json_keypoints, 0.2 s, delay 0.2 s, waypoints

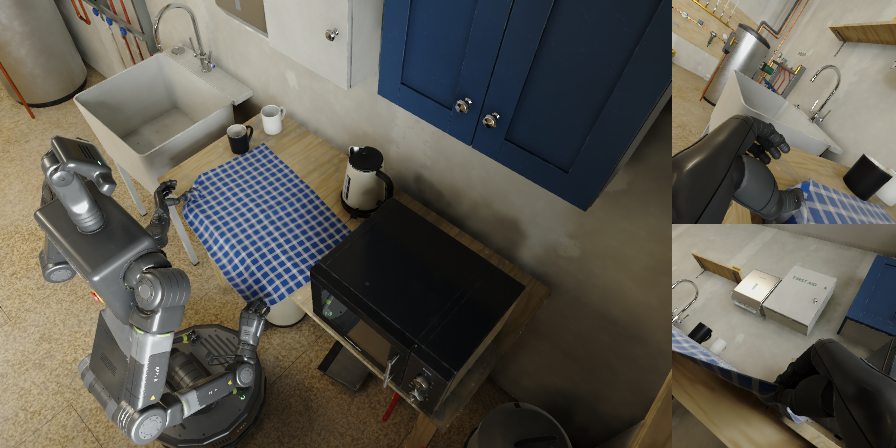R 228 -223 878, 77 47 -44, 36 25 90, 0, tips 14 45 124, 22 53 126, 2 52 126, -13 47 122, -28 49 110. L 343 328 910, 97 13 -21, 9 -97 -21, 46, tips 15 -16 125, 21 -77 125, 4 -77 126, -13 -77 122, -27 -79 109. Camera -132 -910 2261, 44 42 -80, 68 -73 0
{"right": {"points": [136.0, -280.2, 930.5, 224.3, -225.9, 869.2, 231.5, -221.0, 887.2], "thumb": [13.7, 45.2, 124.4], "index": [22.1, 52.6, 126.4], "middle": [2.2, 52.0, 125.9], "ring": [-12.7, 47.4, 122.1], "little": [-28.1, 48.9, 109.5]}, "left": {"points": [227.2, 311.8, 934.7, 346.5, 296.0, 902.9, 340.5, 360.0, 916.6], "thumb": [15.0, -16.5, 124.5], "index": [21.0, -77.0, 125.5], "middle": [4.0, -77.4, 125.7], "ring": [-12.6, -77.1, 121.7], "little": [-27.2, -78.9, 109.4]}}

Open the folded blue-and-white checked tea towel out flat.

{"right": {"points": [136.0, -280.4, 930.5, 224.3, -226.0, 869.3, 231.5, -221.1, 887.3], "thumb": [20.0, 81.3, 103.9], "index": [18.6, 28.7, 115.3], "middle": [4.7, 40.3, 119.5], "little": [-27.1, 49.7, 109.5]}, "left": {"points": [210.7, 314.7, 933.4, 330.0, 298.3, 902.3, 324.2, 362.6, 915.7], "thumb": [14.9, -16.0, 124.6], "index": [20.6, -76.8, 125.6], "middle": [3.9, -77.6, 125.3], "ring": [-12.6, -77.3, 121.4], "little": [-27.1, -79.1, 109.4]}}
